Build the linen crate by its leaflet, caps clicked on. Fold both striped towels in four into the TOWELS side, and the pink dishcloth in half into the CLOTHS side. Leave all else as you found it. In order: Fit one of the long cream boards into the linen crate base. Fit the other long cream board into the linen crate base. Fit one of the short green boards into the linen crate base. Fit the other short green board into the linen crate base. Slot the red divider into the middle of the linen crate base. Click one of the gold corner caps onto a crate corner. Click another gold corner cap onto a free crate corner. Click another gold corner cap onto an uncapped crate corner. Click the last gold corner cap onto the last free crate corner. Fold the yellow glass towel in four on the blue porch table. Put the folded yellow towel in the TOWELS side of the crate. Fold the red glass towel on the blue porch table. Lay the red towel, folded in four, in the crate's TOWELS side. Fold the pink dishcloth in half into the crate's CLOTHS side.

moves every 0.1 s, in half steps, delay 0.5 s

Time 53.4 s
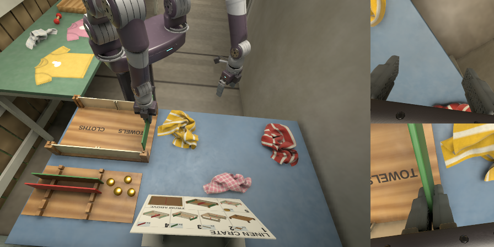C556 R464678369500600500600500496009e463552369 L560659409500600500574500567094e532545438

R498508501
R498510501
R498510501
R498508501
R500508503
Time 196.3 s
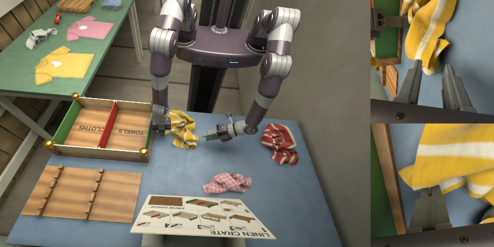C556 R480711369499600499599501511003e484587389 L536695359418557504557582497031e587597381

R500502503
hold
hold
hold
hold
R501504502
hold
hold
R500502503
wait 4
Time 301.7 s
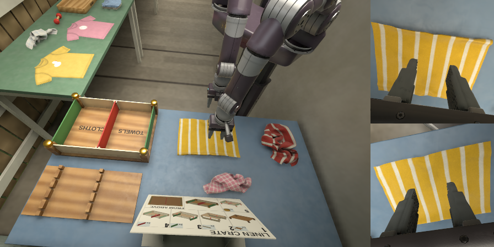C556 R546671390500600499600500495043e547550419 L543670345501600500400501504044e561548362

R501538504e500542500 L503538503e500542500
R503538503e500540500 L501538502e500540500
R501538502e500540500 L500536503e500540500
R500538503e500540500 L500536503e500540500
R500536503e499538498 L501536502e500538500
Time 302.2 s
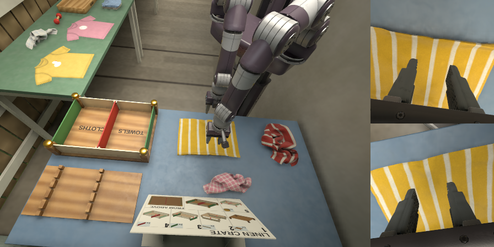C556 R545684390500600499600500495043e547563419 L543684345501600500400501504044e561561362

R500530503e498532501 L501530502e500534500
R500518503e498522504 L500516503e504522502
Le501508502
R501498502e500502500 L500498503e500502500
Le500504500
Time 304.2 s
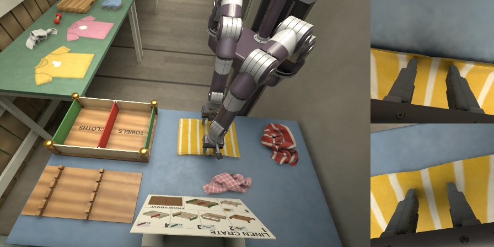C556 R544707388500600500600500498043e546586417 L543707343500600500400500503044e560584361

R500508503 L501508502
R500508503 L500508503
R500508503 L500508503
R500508503 L500508503
R500510503 L500508503
R501510502 L501510502
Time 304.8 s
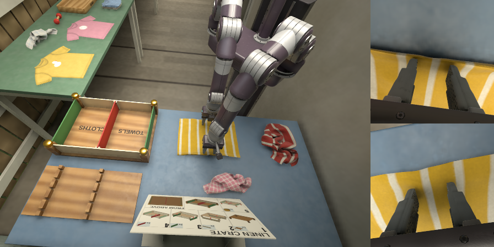C556 R544708388500600500600500498043e546587416 L543708343500600500400500503044e560585361

R501508502 L501510502
R500498503 L500494503
hold
hold
hold
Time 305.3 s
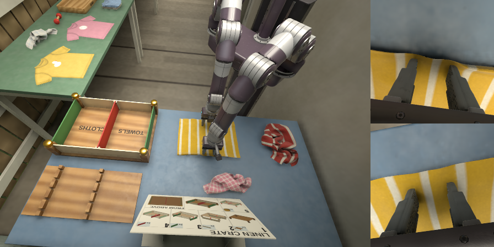C556 R544710388500600500600500498043e546590416 L543710343500600500400500503044e560588360

hold
hold
hold
R500500500
R501502502 L501500502
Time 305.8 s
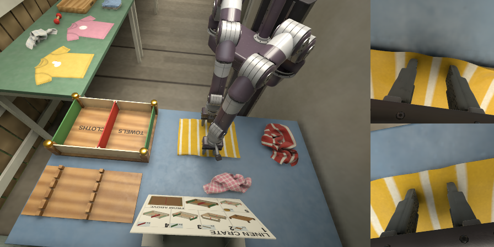C556 R544710388500600500600500498043e545589416 L543710343500600500400500503044e560588361

R501502502 L501504502
R500504503 L501504502
L500502503
hold
hold
hold
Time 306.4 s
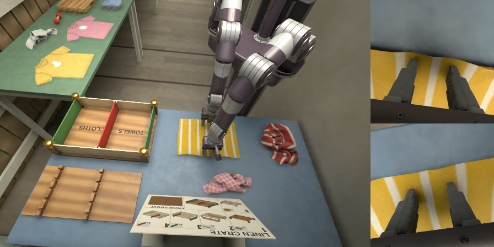C556 R544710388500600500600500498043e546590416 L543711343500600500400500503044e560588360

R501504502500500500490 L501504502500500500490
R501504502500500500490 L501504502500500500490
R500504503500500500490 L501502502500500500490
R500504503500500500490 L501502502500500500490
R500502503500500500490 L500504503500500500490
R500504503500500500490 L500504503500500500490
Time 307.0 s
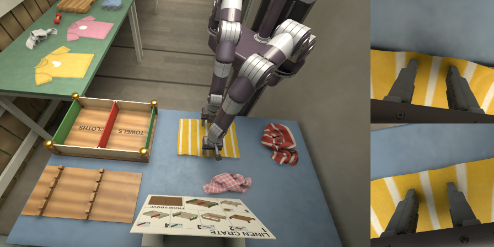C556 R544710388500600500600500498034e545590416 L543711343500600500400500503040e560588360

R500504503500500500493 L501504502500500500490
R501504504500500500493 L501504502500500500492
R501504504500500500495 L503504503500500500494
hold
L500502503
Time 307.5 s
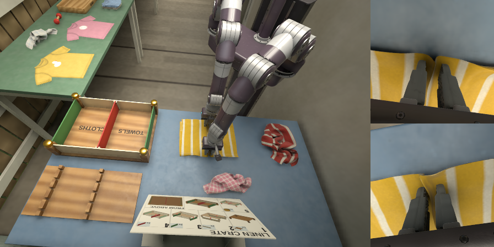C556 R544710388500600500600500498014e545590416 L543711343500600500400500503015e560588360

L500504503
hold
L500504503500500500490
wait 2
L500502503
hold
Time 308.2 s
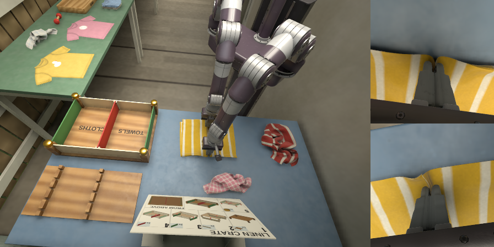C556 R544710388500600500600500498002e545590416 L543711343500600500400500502004e560588360

L500504503
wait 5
R500494503 L500494503
R500482503 L500482503
R500468503 L501466502
R501460504 L503458503
R501458504 L501454504
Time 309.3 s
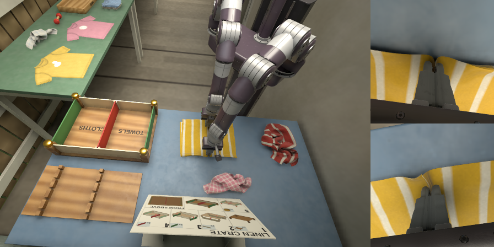C556 R544710388500600500600500498002e545590416 L543711343500600500400500502004e560588360

R500458503500500500500 L500456503
R500466500 L498466501
R500478500 L500478503
R501490502 L501490502
R500496503 L501496502
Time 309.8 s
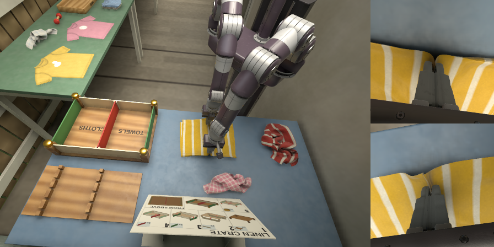C556 R544702388500600500600500498002e546582418 L543702343500600500400500502004e561580361

hold
hold
hold
hold
R501488502 L500488503
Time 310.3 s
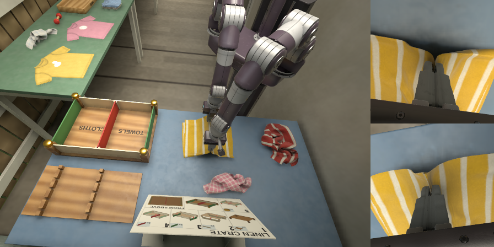C556 R544697388500600500600500498002e546577419 L543697343500600500400500502004e562575362

R501476502 L500476503
R500466503 L500464503
R500458503 L501456502
R500454503 L501454502
R501456502 L500456503
R501464502 L500464503
R500476503 L500476503
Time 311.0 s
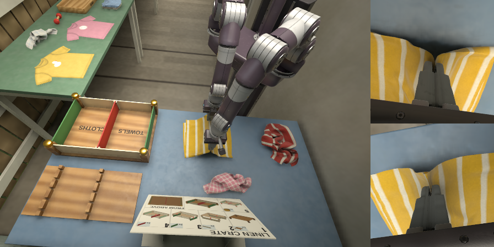C556 R544692388500600500600500498002e546573420 L543692343500600500400500502004e563571363

R500488503 L500488500
L501496502
hold
hold
hold
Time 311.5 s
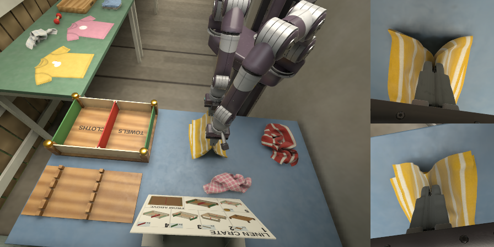C556 R544682388500600500600500498002e546565423 L543682343500600500400500502004e565562365

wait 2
R500482503 L500482503
R500466503 L500464503
R500450503 L500448503
R501438502 L500438503
R501434504 L500434503
R501434504501502502500 L500434503
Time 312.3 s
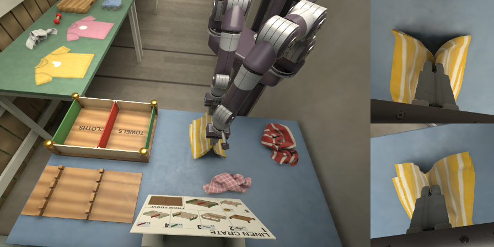C556 R544682388500600500600500498002e546564424 L543682343500600500400500502004e566561365

R500432500 L498434501
R501434502500502500500 L498434501500502497500
R501434502 L498434501499504498500
R501434502502502499500 L500434503500504500500
R503434500502504499500 L500434503
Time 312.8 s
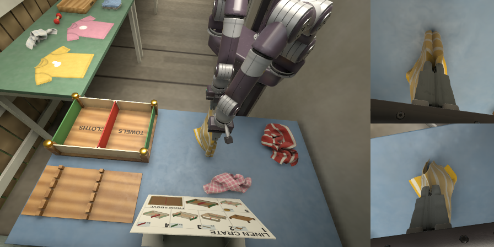C556 R544666388500600499600500498002e547552430 L543666344500600500400500502004e570548370

R504438502 L498436501502502499500
R501450502501502502500 L498450501502504499500
R501466502501502502500 L498466501
R501482502500502500500 L500482500
hold
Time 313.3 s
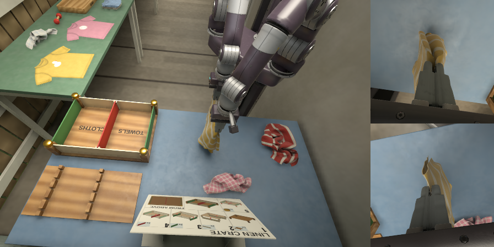C556 R544648388500600499600500495002e547541438 L542648343500600499400500505004e577537376

hold
hold
hold
hold
hold
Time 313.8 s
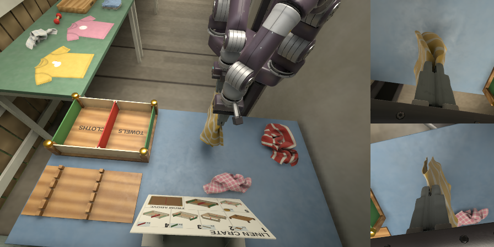C556 R545638388500600500600500493002e548537441 L542638343500600500400500506004e579534378

hold
hold
hold
R501498504
hold
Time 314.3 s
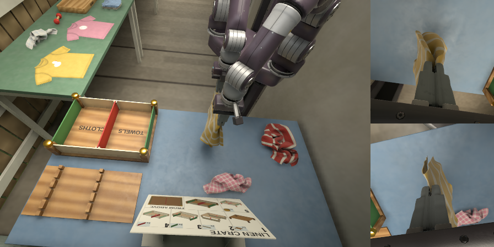C556 R545638388500600500600500493002e548537441 L542638343500600500400500506004e579534378

hold
hold
hold
hold
hold
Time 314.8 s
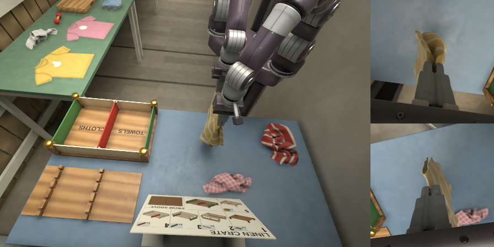C556 R545638388500600500600500493002e548537441 L542638343500600500400500506004e579534378

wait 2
R501512504 L501510504
R502526506 L502526506
R504540507 L504538507
R505548509 L505548509
R506552510 L506552510
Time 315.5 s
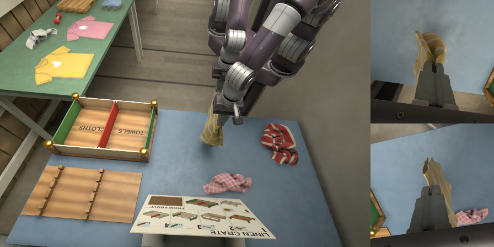C556 R545638388500600500600500493002e548537441 L542638343500600500400500506004e579534378

R506552510 L506552510
R505550509e501532486 L506550510e489514491
R504552510e500518494 L506550510e484530488
R504552510 L504552510
R505552509 L502552509
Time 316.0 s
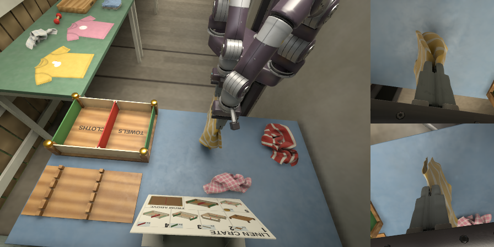C556 R546650390500600500600500493002e548542437 L543650345500600500400500506004e575539375

R505552509 L504552507
R504550510 L504548507
R502538509 L505538509
R502526506 L502524506
R501512504 L501510504
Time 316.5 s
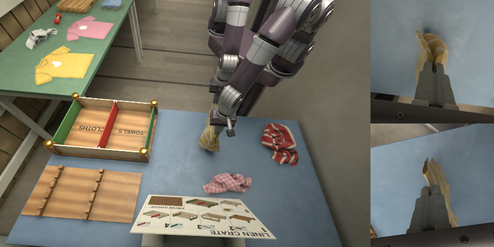C556 R547665392500600500600500493002e548551431 L544665347500600500400500506004e570548371

L501502504
hold
hold
hold
hold
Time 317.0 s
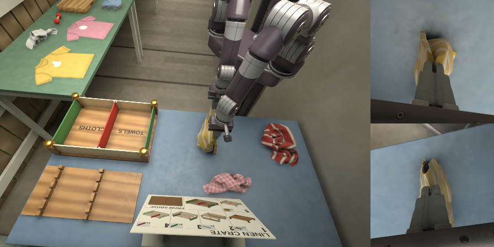C556 R547674393500600500600500493002e548557428 L544674348500600500400500506004e567555369

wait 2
R489494502 L489494502
R474492501 L474490501
R460496500 L460496500
R449502500 L451504498
R446512499 L448512498
R450520501 L449520497
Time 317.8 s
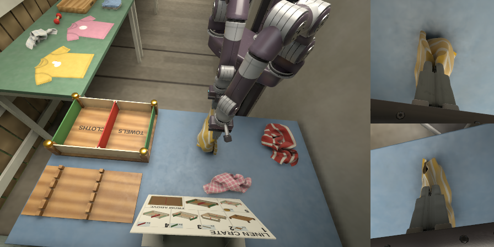C556 R546674393500600500600500493002e548557428 L544674348500600500400500506004e567555369

R456528499 L456528499
R459534499 L460532497
R460536500 L462536499
R463536500 L462536499
R463538500 L462536499
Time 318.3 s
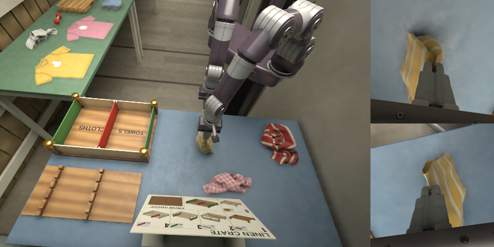C556 R533676392500600500600500493002e540559427 L531677347501600501400501506004e560561370

R462538499 L462538499
R462538499 L462538499
R462538499 L463536498
R462538499 L463536498
R463538500500500500500 L462538499
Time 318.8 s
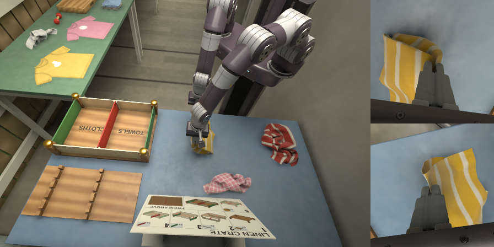C556 R522687391500600500600500493002e532569423 L519687346501600501400501506004e553574369

R463538500 L462538499
R462536499 L462536496
R462534499 L460534497
R462532502 L460532500
R467524502 L467522499
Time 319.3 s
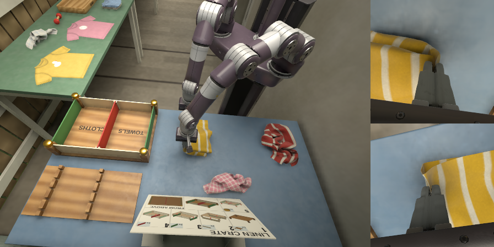C556 R511698390500600500600500493002e524580421 L509698345501600501400501506004e548589370

R479516503 L477514501
R491506502 L490506501
R500500503e502510509 Le503514503
hold
hold
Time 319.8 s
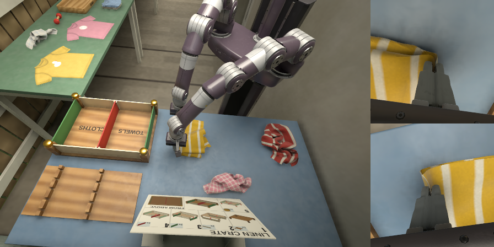C556 R500707389500600500600500493002e517590421 L498707344501600500400501506004e546608372

hold
R500496503 L504490502500500500540
R498492501 L508478503
R496492501 L517466507498498501500
R494492502 L524458509498494501500
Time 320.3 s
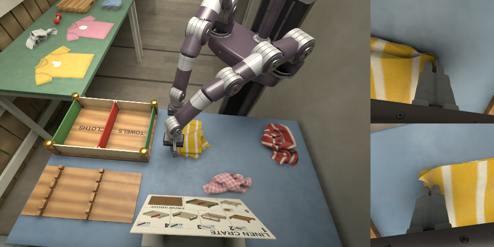C556 R499708390500600500600500493002e517592422 L496708344500600500400500506004e546612373

R491494502 L530458510499488498500
R489496502 L535464512500484497500
R489498502 L536468514502484499500
R490500501 L536470511502482499500
R490500501 L536468511502482499500
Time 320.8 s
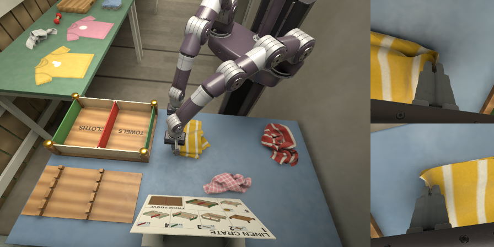C556 R498707390500600500600500493002e516591422 L499702345499600500400499504009e546599372

R490498504 L535470512502484499500
R491498502 L528476510500486500500
R494500502 L521482508499490498500
hold
R500498500
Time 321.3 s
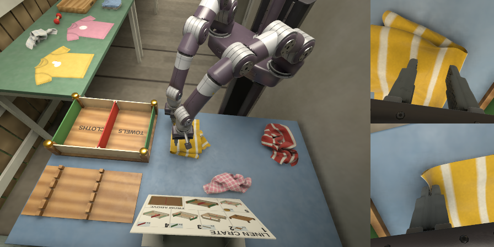C556 R494707390500600500600500493002e514592423 L508693348500600500401499488044e548584372

L501498502
hold
hold
hold
hold
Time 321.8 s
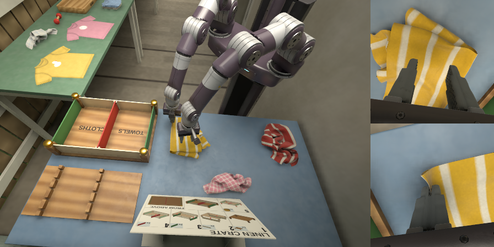C556 R493707390500600500600500493002e513592423 L512689350500600499402500481044e550578373

L503498500
R503496500
hold
R501498502
hold
R496500501500500500524
R493502501
R489502502
R489502502
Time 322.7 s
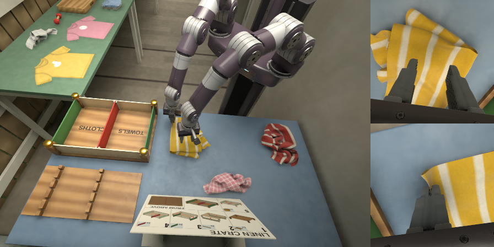C556 R493707390500600500600500493002e513592423 L512689350500600499402500481044e550578373

R490502504
R487502503
R490502501
hold
hold
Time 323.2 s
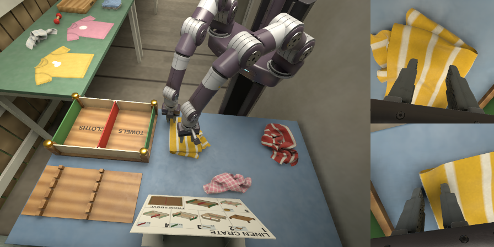C556 R490708390500600500600500493026e512593423 L512689350500600499402500481044e550578373

R503498503
hold
R501486502500498500524 L504498505500496500506
R500466500500494500500 L511498509500490500500
R501456502500486500500 L520498517500484500500
R500458503500478500500 L525498523500478500500
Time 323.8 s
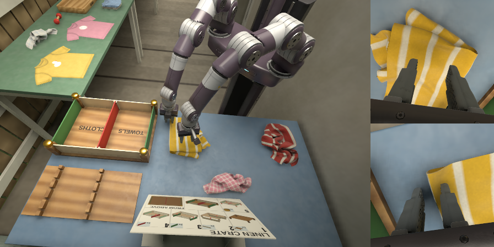C556 R488709390500600500600500493026e511595424 L512689350500600499402500481044e550578373

R500466503500472500500 L528498526500474500500
R501476504500468500500 L529498527500474500500
R502482506500468500500 L531498526500474500500
R502486506500468500500 L530498525500474500500
R504486507500468500500 L529498527500474500500
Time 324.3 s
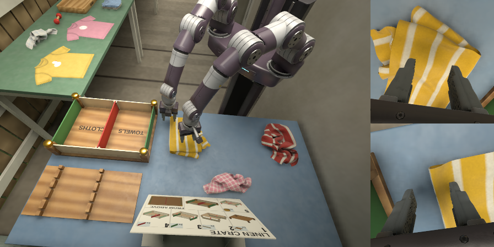C556 R488702390500600500600500501050e511587424 L515689352500600500404500472050e551576374

R504488510500470500500 L529498527500474500500
R502490509500468500500 L528498526500474500500
R502492509500468500500 L525500526502476499500
R504492507500470500500 L524500527502474499500
R502494506500470500500 L519500528500474500500
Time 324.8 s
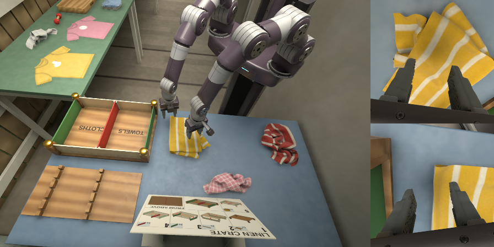C556 R488696391500600500595500531050e512582426 L523689359500600499414500448050e553571377

R504496507500468500500 L514500531500474500500
R504498507500468500500 L512504532500474500500
R504498507500468500500 L509504532501474502500
R502498506500468500500 L505504533501474502500
R502500506500470500500 L505504533500476500500
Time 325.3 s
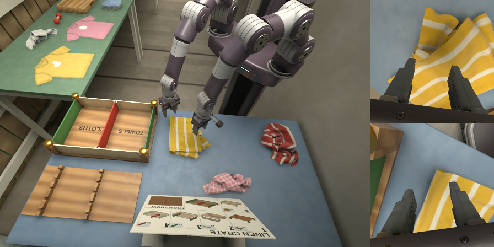C556 R489694393500600500581501558050e512580427 L529690366500600500430500428050e554568380

R505502506500470500500 L502504533500476500500
R505502506500468500500 L504504531500474500500
R504502505500468500500 L505504533500474500500
R504504507500468500500 L503504534500474500500
R504504507500468500500 L502506538500474500500
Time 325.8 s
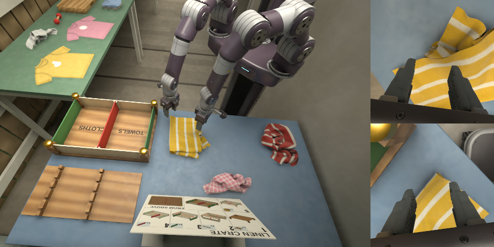C556 R489694395500600500559500581050e512579427 L531691375500600500450500413050e552568385

R504504505500470500500 L497510542501474502500
R504504505500470500500 L492514542501474502500
R504504505500472500500 L488516537502478499500
R504502505500480500500 L487514530502486499500
R503500503500488500500 L489508521501492502500
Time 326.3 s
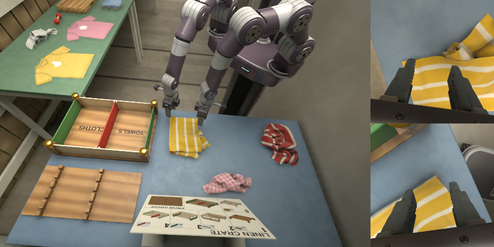C556 R490695396500600500532500595050e512580427 L532693384500600499474499404050e550569392

L497502508
hold
hold
hold
R503506497497496500488 L497504503497498500488
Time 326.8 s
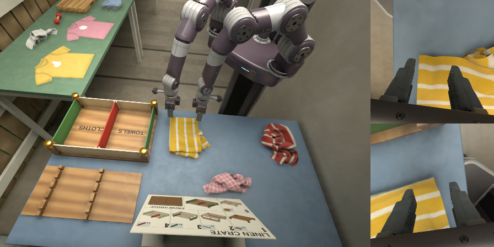C556 R491697397500600500508500600050e512580427 L529697394501600500493500400050e547573398

R503512495496494501500 L493512504496494501500
R505518493496492501500 L490518504496492501500
R506522492494490500500 L489522502494490500500
R506524492494492500500 L491526502494492500500
R503526495496494501500 L494526502496494501500
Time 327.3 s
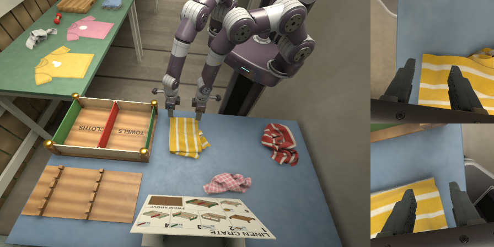C556 R491697397500600500506500600050e512581427 L528697394500600500494500400049e547573399

R503520497 L497520503
R503512500 L501512502
L503506500
hold
R500498500
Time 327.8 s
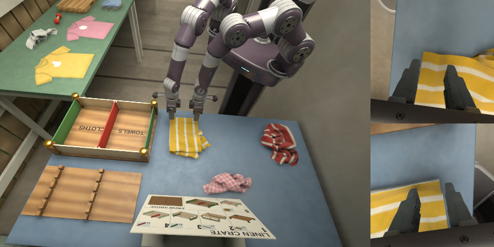C556 R491703395500600495499505600038e511587426 L525703395500600495501495400038e546581401

hold
hold
R503502500 L501502502
R503506500 L501506502
R503508500 L500508500
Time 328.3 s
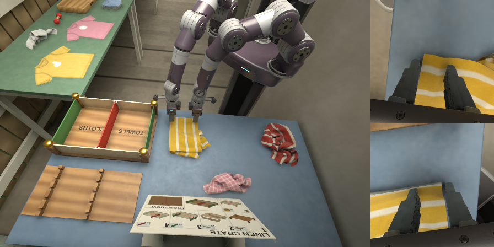C556 R492706395500600495498505600038e511588426 L525706395500600494502494400038e546583401

R501508502 L502508499
R501508502 L503508500
R501498502 L503498500
L501494502
R503496500
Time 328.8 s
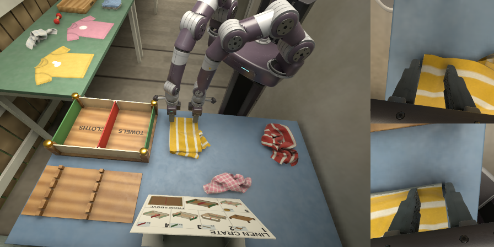C556 R491707395500600495498505600038e511590426 L524707395500600494502494400038e545584401

hold
hold
hold
hold
hold
